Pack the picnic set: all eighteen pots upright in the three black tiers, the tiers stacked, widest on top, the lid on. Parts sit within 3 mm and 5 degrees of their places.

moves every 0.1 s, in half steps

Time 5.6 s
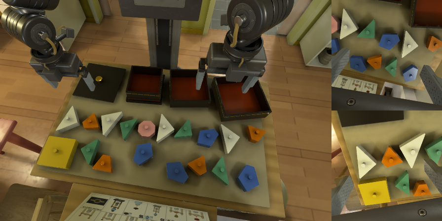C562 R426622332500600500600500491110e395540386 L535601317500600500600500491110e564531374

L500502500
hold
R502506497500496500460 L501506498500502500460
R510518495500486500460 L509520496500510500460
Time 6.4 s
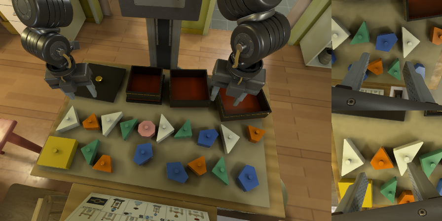C562 R430631330500600500599500513061e399545381 L540612314500600500596500473053e569535371

R527556483500460500469 L537582482500538500500
R528556484500460500500e521538473 L537580482500540500500e537554474
R528556484500460500500e521542473 L537580482500540500500e537560471
R529558483498460499500 L537582482500538500500e536564473
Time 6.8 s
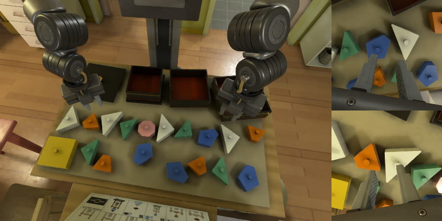C562 R437644326500600501590500544030e404552376 L548631310500600500583500444030e576546365

R529556483498460499500 L538582481500538500500e531562477
R528558484500460500500 L537580482500538500500e529560480
R526556485500464500500e525546475 L537580482497538501500e526562481
R519550488500476500500e514546481 L535582484498536499500e522562483
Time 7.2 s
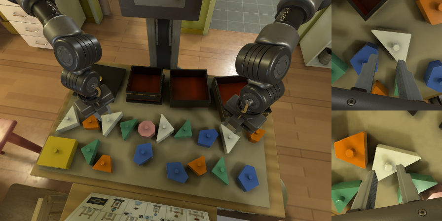C562 R442654323500600501577500564030e409560371 L555646307500600500567500426030e582558361

R511538493500488500500 L531578484500530500500e517562484
R504520498 L521560489500518500500e512550488
R500506500 L512540496e509532494
Le505518496
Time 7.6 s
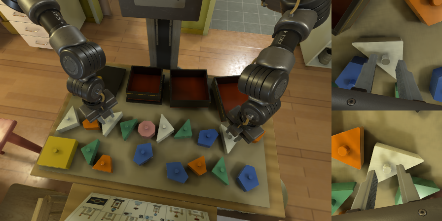C562 R443659322500600501573500568030e411565369 L560659304500600500556500417030e584569358

L500504500
L500500500500500500500
hold
hold
L499504502
